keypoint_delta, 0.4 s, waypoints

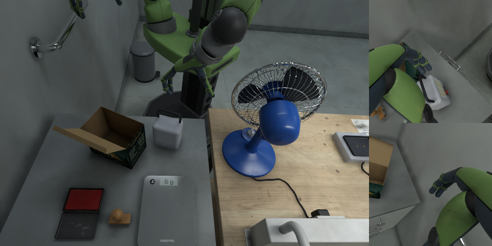R -241 323 702, 0 100 0, -70 0 -72, 118, tips 15 -28 141, 23 110 144, 6 110 144. L 60 469 491, 17 99 -4, 95 -17 -24, 118, tips 15 27 141, 23 -110 144, 6 -110 144. Camera 703, 7 79 61, 100 -9 0

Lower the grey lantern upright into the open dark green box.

R500500500500501499500501499 L490550480500500501500500499
